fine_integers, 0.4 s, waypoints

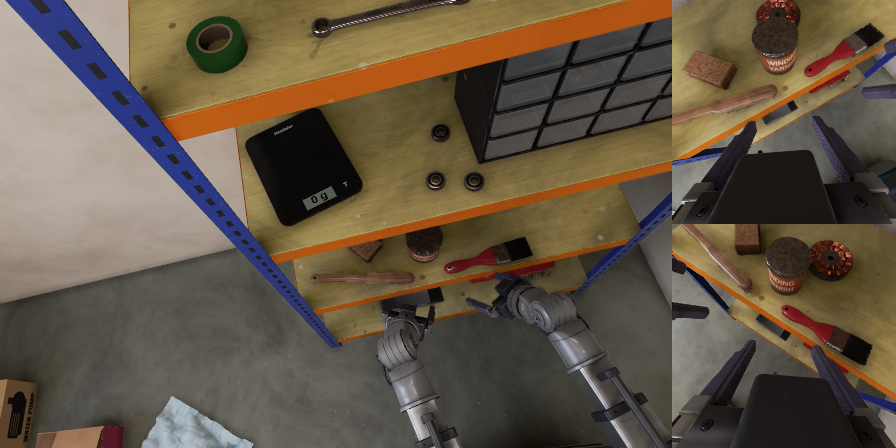R 642 76 103, 46 32 -83, 57 -82 0, 80. L 622 248 103, 53 -19 -83, -33 -94 0, 80. Camera 341 282 1242, 41 10 -91, -9 -99 -15
64168,7563,10329,-27199,-8486,-8287,8000,62226,24754,10349,28699,-4897,8778,8000

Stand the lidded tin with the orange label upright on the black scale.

64146,7525,4029,-27086,-8456,-8522,8000,62195,24783,3996,28594,-4875,9038,8000
